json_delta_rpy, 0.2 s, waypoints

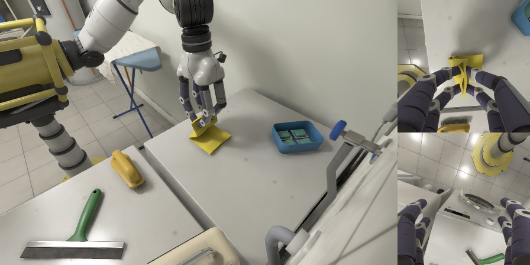R 567 -163 964, 0 0 -100, -48 88 0, 202, tips 30 -117 235, 29 116 235, -29 116 235, -29 -116 235. L 725 595 945, 11 0 -99, 98 15 11, 1, tips 29 11 235, 29 -15 235, -29 -14 236, -29 14 235. Camera 1188 292 1396, -62 37 -69, 54 84 -4

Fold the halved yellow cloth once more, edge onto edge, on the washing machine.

{"right": {"position": {"x": 0.2, "y": 0.1, "z": -0.2}, "rotation": {"roll": 0.3, "pitch": 0.0, "yaw": 0.0}, "index": {"index_x": 0.0, "index_y": -0.1, "index_z": 0.0}, "middle": {"middle_x": 0.0, "middle_y": -0.1, "middle_z": 0.0}}, "left": {"position": {"x": 25.2, "y": 3.7, "z": -12.4}, "rotation": {"roll": 0.0, "pitch": 4.5, "yaw": 0.0}, "grip": 0.00, "thumb": {"thumb_x": 0.0, "thumb_y": -25.3, "thumb_z": -13.0}, "index": {"index_x": 0.0, "index_y": 36.8, "index_z": -18.8}, "middle": {"middle_x": 0.0, "middle_y": 36.0, "middle_z": -19.3}, "ring": {"ring_x": 0.0, "ring_y": -35.5, "ring_z": -18.7}}}
